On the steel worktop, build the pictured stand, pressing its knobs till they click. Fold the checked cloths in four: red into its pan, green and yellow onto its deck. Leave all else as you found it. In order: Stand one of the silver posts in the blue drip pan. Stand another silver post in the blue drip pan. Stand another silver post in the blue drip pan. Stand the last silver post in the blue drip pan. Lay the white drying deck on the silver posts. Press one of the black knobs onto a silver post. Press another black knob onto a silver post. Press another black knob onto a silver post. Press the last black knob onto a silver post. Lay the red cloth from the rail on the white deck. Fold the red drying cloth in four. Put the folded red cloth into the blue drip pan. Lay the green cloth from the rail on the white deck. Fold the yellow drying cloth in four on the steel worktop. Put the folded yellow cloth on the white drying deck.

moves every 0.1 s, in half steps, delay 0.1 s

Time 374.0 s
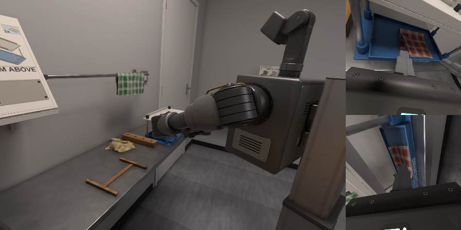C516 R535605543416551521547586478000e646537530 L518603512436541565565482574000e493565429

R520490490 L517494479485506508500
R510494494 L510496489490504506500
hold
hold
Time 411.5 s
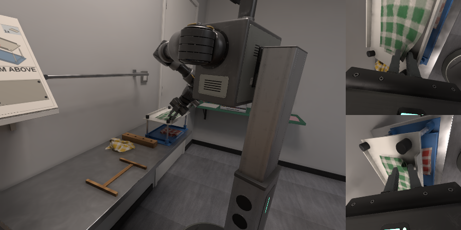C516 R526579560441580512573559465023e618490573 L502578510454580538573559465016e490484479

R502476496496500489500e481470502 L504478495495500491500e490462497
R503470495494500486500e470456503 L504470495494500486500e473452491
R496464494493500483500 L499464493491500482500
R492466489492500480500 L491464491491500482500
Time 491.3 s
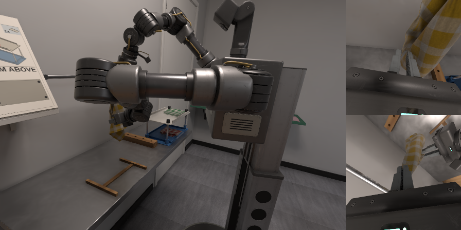C516 R441523460472594521542532415002e500443492 L430569446424542550555500583014e455512353

hold
hold
hold
hold
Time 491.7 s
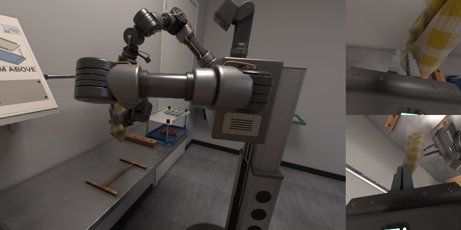C516 R441523460472594521542532415002e499443492 L430569446424542550555500583014e455511353

hold
hold
hold
hold
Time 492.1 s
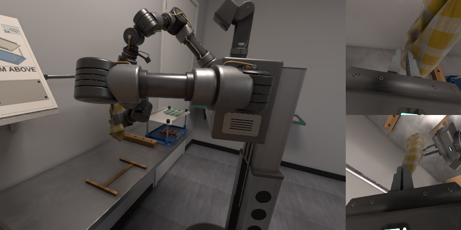C516 R441523460472594521542532415002e499443492 L430569446424542550555500583014e455511353

hold
hold
hold
hold
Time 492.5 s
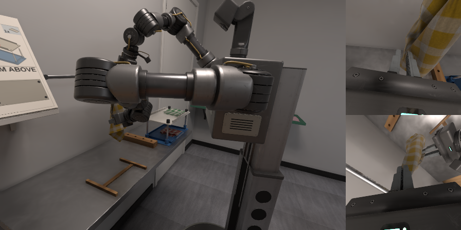C516 R441523460472594521542532415002e499443492 L430569446424542550555500583014e455511353

hold
hold
hold
hold
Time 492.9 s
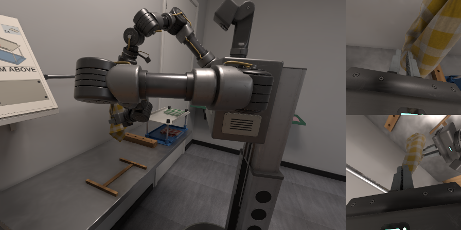C516 R441523460472594521542532415002e499443492 L430569446424542550555500583014e455511353

hold
hold
hold
hold
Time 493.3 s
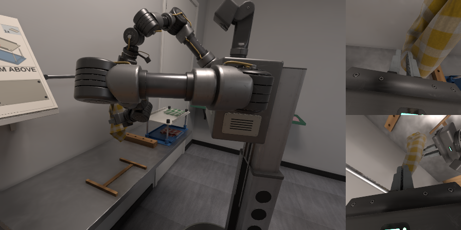C516 R441523460472594521542532415002e499443492 L430569446424542550555500583014e455511353

L500498500
L497498501
L497496501
L496494500
L496492498
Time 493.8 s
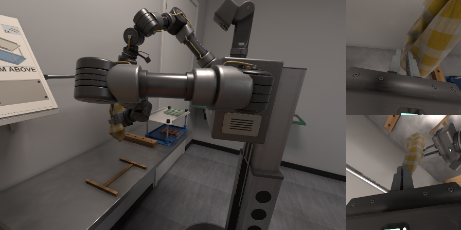C516 R441523460472594521542532415002e499443492 L430568446424542550555500583014e455511353

L496492498
L496492498
L496492500
L496494500
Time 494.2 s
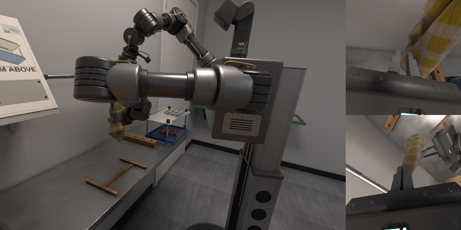C516 R441523460472594521542532415002e499443492 L429567446425542550555500583014e455511352

L497494501
L498496499
L498496499
hold
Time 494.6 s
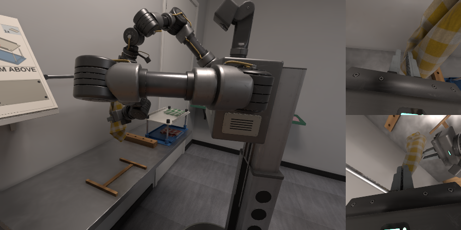C516 R441523460472594521542532415002e499443492 L428566446424542550555500583014e455510352

hold
hold
hold
hold
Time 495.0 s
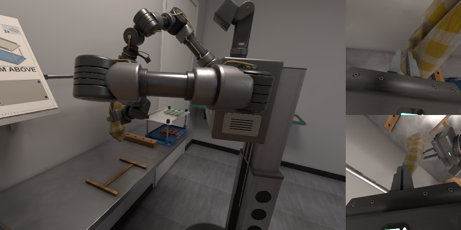C516 R441523460472594521542532415002e499443492 L428566446424542550555500583014e455510352

hold
hold
hold
hold
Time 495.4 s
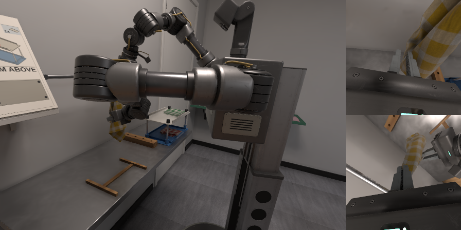C516 R441523460472594521542532415002e499443492 L428566446424542550555500583014e455510352

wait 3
L500498500
hold
L499496502
L499494502
L499492502
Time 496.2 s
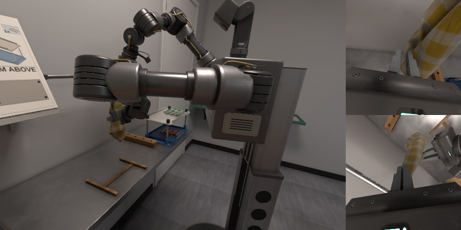C516 R441523460472594521542532415002e499443492 L428565446424542550555500583014e455510352

L499494502
L500496500501498498500
L500496500e499494506
L500498500500500500500
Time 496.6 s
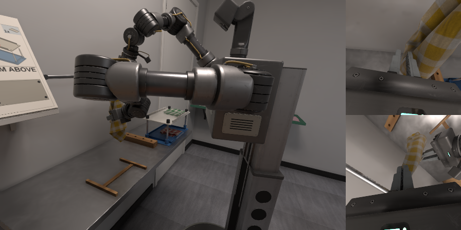C516 R441523460472594521542532415002e499443492 L428564446424542550555500583014e455510352

hold
hold
hold
hold
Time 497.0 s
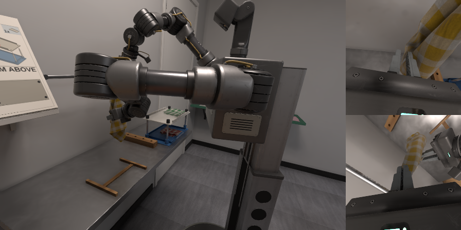C516 R441523460472594521542532415002e499443492 L428564446424542550555500583014e455509352

hold
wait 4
L498500499
L496500500
L496502500
